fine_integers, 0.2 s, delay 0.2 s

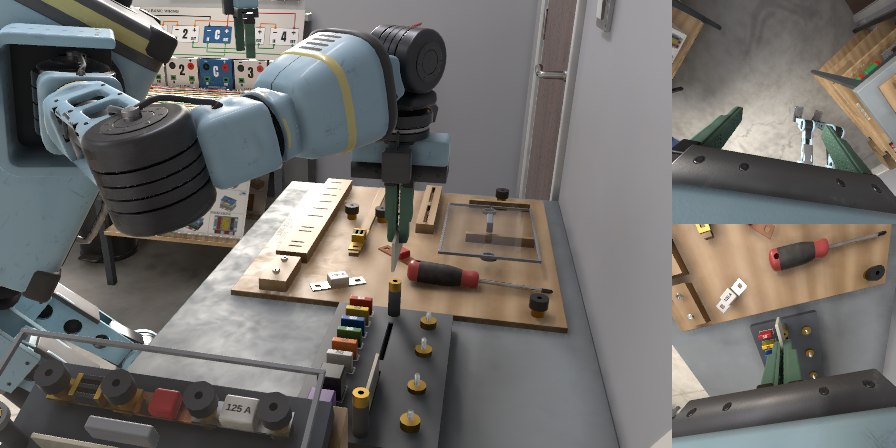R 434 -480 937, 1 0 -100, 85 -52 1, 3. L 418 369 1046, 0 0 -100, 0 -100 0, 110. Base. Camera 128 -1147 1255, 29 87 -39, 95 -32 0
43371,-47995,93684,27354,15342,62,253,41833,36899,104614,31408,14,7,11000,0,0,0

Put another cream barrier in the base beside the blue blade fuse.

39866,-53431,89110,27356,15328,14,0,41832,36907,104611,31420,19,4,11000,0,0,0
